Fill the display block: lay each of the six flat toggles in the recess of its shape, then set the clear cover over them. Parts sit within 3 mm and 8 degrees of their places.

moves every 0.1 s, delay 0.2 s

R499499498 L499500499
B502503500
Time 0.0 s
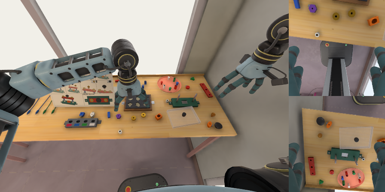C550 R588577328500600500401500484112t519434631i519566631m481566631r481434631e618523257 L485593321500600500599500516112t519566631i519434631m481434631r481566631e415546292 E491550

B507509500
B514519500
L496500500 B521528500
B527536500
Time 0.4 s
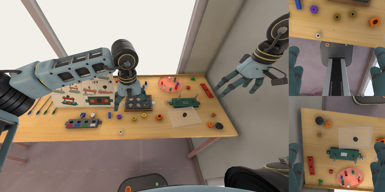C550 R587578328499600500401499484112t519434631i519566631m481566631r481434631e618523257 L484593322499600500599501516112t519566631i519434631m481434631r481566631e414547292 E491550

B532542500
B535547500
B537551500
B539552500
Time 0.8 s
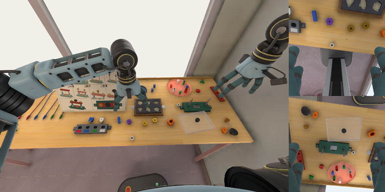C550 R588577328500600500401500484112t519434631i519566631m481566631r481434631e621522256 L485593322500600500599500516112t519566631i519434631m481434631r481566631e418547290 E491550

B539552500
B537550500
B534546500
B530540500
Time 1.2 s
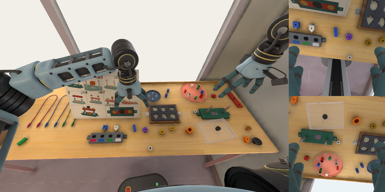C550 R588577327500600500401500484112t519434631i519566631m481566631r481434631e619523257 L485593321500600500599500516112t519566631i519434631m481434631r481566631e416546292 E491550

B525534500
B520526500
B513517500
B506508500
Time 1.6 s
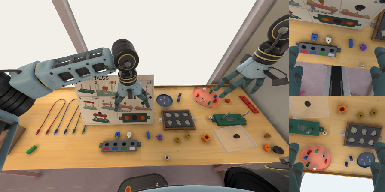C550 R589577327500600500401500484112t519434631i519566631m481566631r481434631e620523256 L486593321500600500599500516112t519566631i519434631m481434631r481566631e416546291 E491550

hold
hold
hold
hold
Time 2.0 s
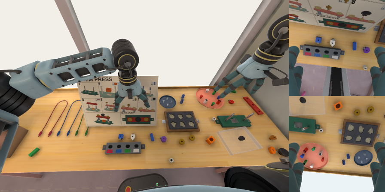C550 R588577327500600500401500484112t519434631i519566631m481566631r481434631e618523257 L485592321500600500599500516112t519566631i519434631m481434631r481566631e415546292 E491550

hold
L497500500
hold
hold
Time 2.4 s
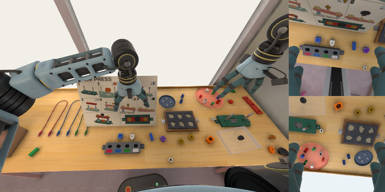C550 R588577328500600500401500484112t519434631i519566631m481566631r481434631e619523257 L485593321500600500599500516112t519566631i519434631m481434631r481566631e415546292 E491550

hold
hold
hold
E495501
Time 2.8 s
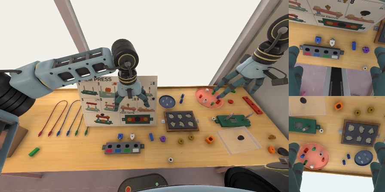C550 R588577328500600500401500484112t519434631i519566631m481566631r481434631e618523257 L485593321500600500599500516112t519566631i519434631m481434631r481566631e415546292 E491550

E476503
E452507
E437509
E443508
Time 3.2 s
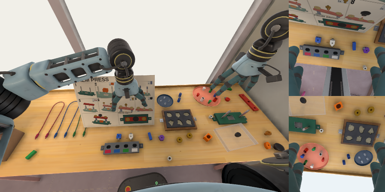C550 R580577335500600500403500476112t519434631i519566631m481566631r481434631e616522267 L478592320500600500597500524112t519566631i519434631m481434631r481566631e410546285 E486550

hold
hold
hold
hold
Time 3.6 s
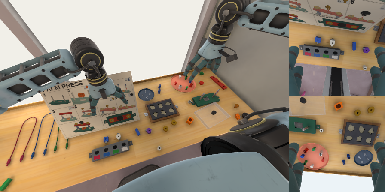C552 R559577349500600500409500458112t519434631i519566631m481566631r481434631e607522289 L462592315500600500591500542112t519566631i519434631m481434631r481566631e402546267 E475552

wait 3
L489496498
L477493498
L462487497
L451483497
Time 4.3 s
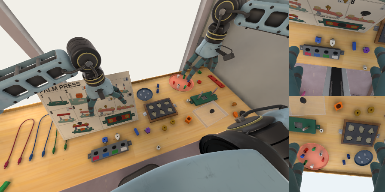C552 R558577349500600500410500457112t519434631i519566631m481566631r481434631e607522290 L459591315500600500591500542112t519566631i519434631m481434631r481566631e400546265 E475552

L442479497
L438477497
L438477496
L442478496
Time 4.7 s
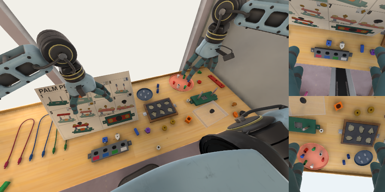C552 R558577349500600500410500457112t519434631i519566631m481566631r481434631e607522290 L442585314500600500591500543112t519566631i519434631m481434631r481566631e391544256 E475552

L451482497
L462487497
L477493498
hold
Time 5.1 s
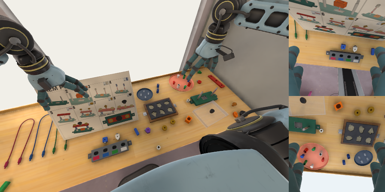C552 R559577349500600500410500457112t519434631i519566631m481566631r481434631e607522290 L422578313501600500591500543112t519566631i519434631m481434631r481566631e386542248 E475552

hold
hold
hold
hold
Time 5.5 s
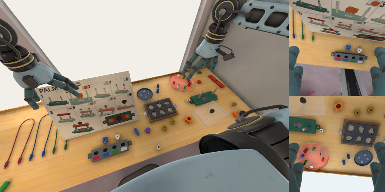C552 R559577349500600500410500457112t519434631i519566631m481566631r481434631e607522290 L419577313500600500590500543112t519566631i519434631m481434631r481566631e385542247 E475552

L500499498
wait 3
R500501498500497500500
R501505498500493501500
R501510498500487503500
